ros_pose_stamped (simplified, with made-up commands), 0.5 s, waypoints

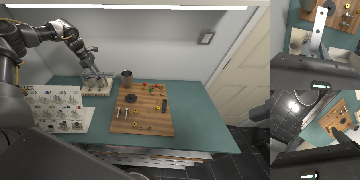R 266 -183 489, 11 16 -98, 20 96 18, 110. L 570 486 215, 12 -33 -94, -94 -33 0, 31. Base. Head 21 46. Camera 125 30 644, 64 25 -72, 36 -93 0
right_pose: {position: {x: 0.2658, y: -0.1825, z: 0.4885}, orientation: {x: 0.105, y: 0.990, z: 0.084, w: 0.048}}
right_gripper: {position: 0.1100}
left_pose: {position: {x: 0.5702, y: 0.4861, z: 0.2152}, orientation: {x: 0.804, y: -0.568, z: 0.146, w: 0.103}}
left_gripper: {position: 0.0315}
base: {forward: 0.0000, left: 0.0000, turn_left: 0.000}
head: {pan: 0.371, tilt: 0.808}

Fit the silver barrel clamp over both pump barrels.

right_pose: {position: {x: 0.2661, y: -0.1831, z: 0.4884}, orientation: {x: 0.105, y: 0.990, z: 0.084, w: 0.048}}
left_pose: {position: {x: 0.5847, y: 0.5564, z: 0.2126}, orientation: {x: 0.807, y: -0.565, z: 0.143, w: 0.100}}
left_gripper: {position: 0.0217}
head: {pan: 0.369, tilt: 0.807}
